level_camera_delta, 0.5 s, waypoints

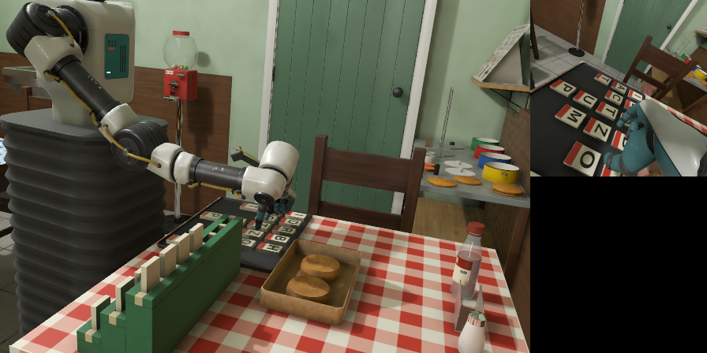R 27 433 1061, -21 97 10, 32 -3 95, 31, tips 15 15 125, 15 78 126, 7 43 74, -10 40 66, -21 39 59. Base. Camera 498, 2 29 96, 100 -7 0

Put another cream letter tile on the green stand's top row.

R498533525502501508501t500499500i500500500m500500500r500500500l501500500 B500500500
